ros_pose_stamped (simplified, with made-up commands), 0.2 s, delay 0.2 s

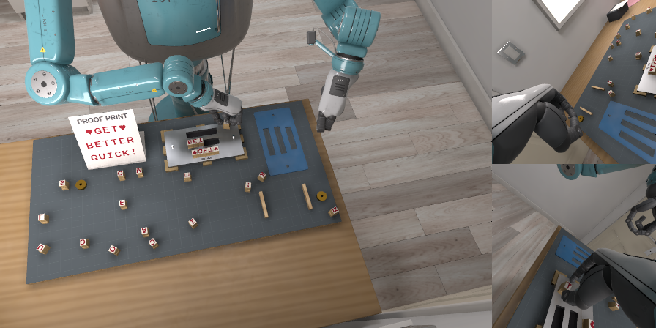R 364 70 62, 0 0 -100, 27 96 0, 10, tips 15 29 124, 15 64 125, 7 44 74. L 482 270 184, 0 0 -100, -91 42 0, 0, tips 17 -42 106, 19 -54 107, 7 -44 68. Base. Camera 868 -30 876, -41 14 -90, 22 97 5
right_pose: {position: {x: 0.3642, y: 0.0702, z: 0.0620}, orientation: {x: -0.135, y: -0.991, z: -0.001, w: 0.000}}
right_gripper: {position: 0.0099}
right_thumb: {thumb_x: 0.0155, thumb_y: 0.0292, thumb_z: 0.1241}
right_index: {index_x: 0.0151, index_y: 0.0644, index_z: 0.1251}
right_middle: {middle_x: 0.0066, middle_y: 0.0439, middle_z: 0.0743}
left_pose: {position: {x: 0.4824, y: 0.2697, z: 0.1845}, orientation: {x: -0.537, y: 0.843, z: 0.001, w: 0.001}}
left_gripper: {position: 0.0000}
left_thumb: {thumb_x: 0.0173, thumb_y: -0.0416, thumb_z: 0.1059}
left_index: {index_x: 0.0189, index_y: -0.0535, index_z: 0.1075}
left_middle: {middle_x: 0.0067, middle_y: -0.0436, middle_z: 0.0679}
base: {forward: 0.0000, left: 0.0000, turn_left: 0.000}

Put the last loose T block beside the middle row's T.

right_pose: {position: {x: 0.3642, y: 0.0702, z: 0.0590}, orientation: {x: -0.135, y: -0.991, z: -0.001, w: 0.000}}
right_gripper: {position: 0.0089}
right_thumb: {thumb_x: 0.0155, thumb_y: 0.0311, thumb_z: 0.1241}
right_index: {index_x: 0.0155, index_y: 0.0623, index_z: 0.1251}
right_middle: {middle_x: 0.0065, middle_y: 0.0440, middle_z: 0.0745}
left_pose: {position: {x: 0.4824, y: 0.2698, z: 0.1845}, orientation: {x: -0.537, y: 0.843, z: 0.001, w: 0.001}}
left_thumb: {thumb_x: 0.0177, thumb_y: -0.0429, thumb_z: 0.1055}
left_index: {index_x: 0.0191, index_y: -0.0523, index_z: 0.1062}
left_middle: {middle_x: 0.0058, middle_y: -0.0437, middle_z: 0.0673}
